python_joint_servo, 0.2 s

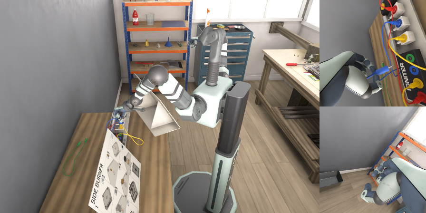R joints 156 43 -52 53 -53 -34 12, 491 -623 1181, 33 25 -91, 90 -37 22, 11, tips 15 23 91, 15 56 92, 5 37 62, -9 33 55. L joints 162 29 4 129 34 18 -47, 470 359 1020, 10 53 -84, -97 23 3, 1, tips 15 -28 90, 17 -47 92, 5 -38 53, -9 -36 47. Torso joints 723. Base. Camera -336 1129 1839, 46 -70 -55, -84 -54 -1
right.servo_j([2.729, 0.750, -0.906, 0.919, -0.931, -0.594, 0.212])
right.gripper.move(0.011)
right.move_thumb(0.015, 0.023, 0.091)
right.move_index(0.015, 0.056, 0.092)
right.move_middle(0.005, 0.037, 0.062)
right.move_ring(-0.009, 0.033, 0.055)
left.servo_j([2.826, 0.501, 0.069, 2.256, 0.586, 0.320, -0.825])
left.gripper.move(0.001)
left.move_thumb(0.015, -0.028, 0.090)
left.move_index(0.017, -0.047, 0.092)
left.move_middle(0.005, -0.038, 0.053)
left.move_ring(-0.009, -0.036, 0.047)
torso.move(0.723)
base.move(0.000, 0.000, 0.000)

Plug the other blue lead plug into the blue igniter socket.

right.servo_j([2.723, 0.750, -0.899, 0.913, -0.928, -0.596, 0.215])
right.move_thumb(0.015, 0.023, 0.090)
left.servo_j([2.703, 0.495, 0.036, 2.382, 0.594, 0.707, -0.901])
left.gripper.move(0.000)
left.move_thumb(0.016, -0.040, 0.084)
left.move_index(0.018, -0.035, 0.085)
